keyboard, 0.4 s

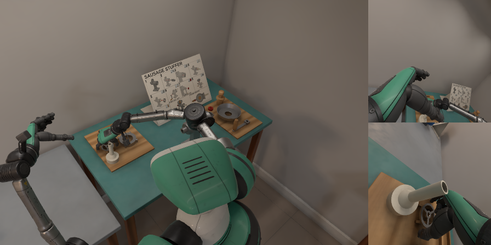R -346 1043 959, -10 95 29, -94 0 -33, 53, tips 15 0 124, 15 93 126, 6 43 74, -10 40 66, -21 39 60. L -385 640 670, 59 34 73, 72 18 -67, 96, tips 15 12 123, 21 -106 124, 4 -106 125, -13 -107 122, -28 -104 102. Base. Camera 1070, 3 67 74, 100 -4 0

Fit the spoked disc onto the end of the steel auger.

R> x4 thumb 0 5 0 index 0 -4 0
